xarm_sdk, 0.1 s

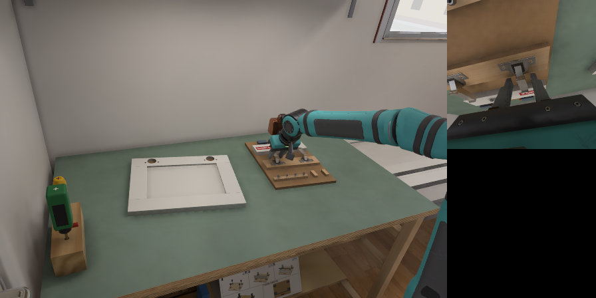R 753 19 866, 46 -8 -88, 18 98 0, 38. Base. Camera -92 748 1512, 75 -43 -50, -45 -89 8
arm.set_servo_cartesian([752.9, 18.5, 865.8, 179.8, 28.0, 169.3])
arm.set_gripper_position(292)
base.move(0.0, 0.0, 0.0)

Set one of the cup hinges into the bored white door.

arm.set_servo_cartesian([752.7, 18.8, 865.6, 179.8, 28.0, 169.3])
arm.set_gripper_position(0)
